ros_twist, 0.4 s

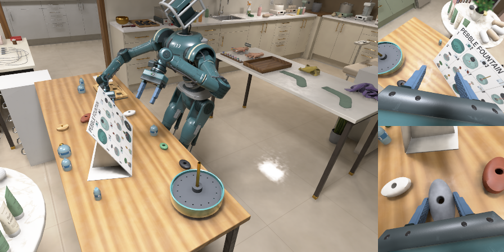R 546 -59 16, 12 66 -74, 99 -17 1, 57. L 511 444 321, 61 26 -74, 39 -92 0, 70. Base. Camera 906 1349 820, -48 -69 -55, -83 55 5

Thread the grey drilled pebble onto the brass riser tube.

right_twist: {linear: {x: -0.003, y: 0.025, z: 0.122}, angular: {x: 0.00, y: 0.00, z: 0.01}}
right_gripper: {position: 0.047}
left_twist: {linear: {x: 0.000, y: 0.000, z: 0.000}, angular: {x: 0.00, y: 0.00, z: 0.00}}
left_gripper: {position: 0.070}
cmd_vel: {linear: {x: 0.000, y: 0.000}, angular: {z: 0.000}}
